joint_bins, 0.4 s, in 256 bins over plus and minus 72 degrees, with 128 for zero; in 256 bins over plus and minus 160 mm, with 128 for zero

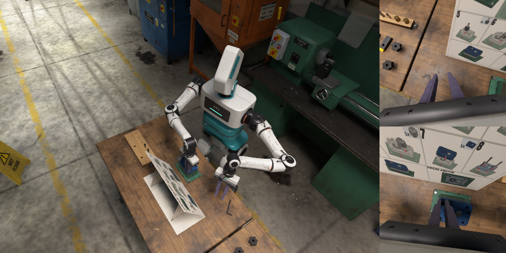R joints 86 -6 -79 65 -99 99 80, 478 84 974, 1 0 -100, -18 -98 0, 12. L joints 82 68 -73 115 -106 89 58, 488 341 999, 33 8 -94, 22 -98 0, 32. Torso joints 381. Base. Camera 1111 630 2310, -50 -44 -75, -69 72 4

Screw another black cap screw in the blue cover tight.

129 128 130 129 128 130 176 54 128 128 128 129 128 128 128 64 128 128 128 128
